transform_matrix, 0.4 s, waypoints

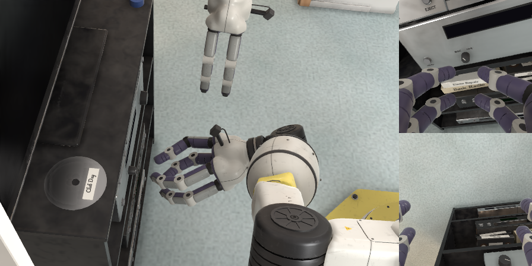R 734 -211 150, 0 0 -100, -3 100 0, 202, tips 29 -117 235, 29 116 235, -29 116 235, -29 -116 235. L 812 141 34, 88 21 -43, 10 -96 -26, 40, tips 29 34 235, 29 -31 234, -29 -31 234, -29 31 234. Camera 666 802 1181, 6 -58 -81, -98 -20 7
right matrix: -1.000 -0.029 0.000 0.734 -0.029 1.000 0.001 -0.211 0.000 0.001 -1.000 0.150; gripper: 0.202; thumb: 0.029 -0.117 0.235; index: 0.029 0.116 0.235; middle: -0.029 0.116 0.235; ring: -0.029 -0.116 0.235
left matrix: 0.472 0.105 0.876 0.812 -0.182 -0.960 0.213 0.141 0.863 -0.260 -0.434 0.034; gripper: 0.040; thumb: 0.029 0.034 0.235; index: 0.029 -0.031 0.234; middle: -0.029 -0.031 0.234; ring: -0.029 0.031 0.234

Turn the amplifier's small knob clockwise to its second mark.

right matrix: -1.000 -0.029 0.000 0.734 -0.029 1.000 0.000 -0.211 0.000 0.000 -1.000 0.150
left matrix: 0.474 0.121 0.872 0.850 -0.174 -0.958 0.228 0.149 0.863 -0.260 -0.433 0.021; gripper: 0.032; thumb: 0.029 0.031 0.234
